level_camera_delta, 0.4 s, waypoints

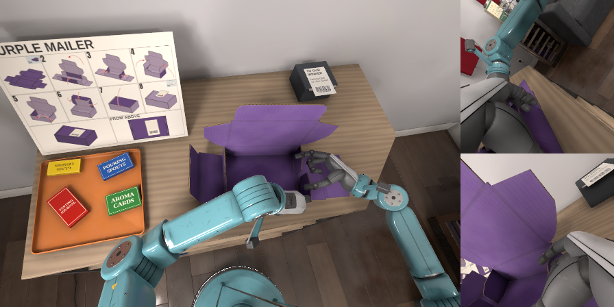R 257 615 233, -98 17 -14, -11 14 98, 54, tips 15 1 125, 16 96 124, 6 43 74. L 185 630 141, -1 98 21, -100 0 -6, 96, tips 15 12 123, 21 -105 124, 3 -106 126. Base. Camera 694, 8 91 41, 100 -8 0

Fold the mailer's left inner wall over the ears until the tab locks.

R500519500520499502502t500500500i495503500m499500499 L490477490500499500485t500489501i500517501m501511499 B500500500
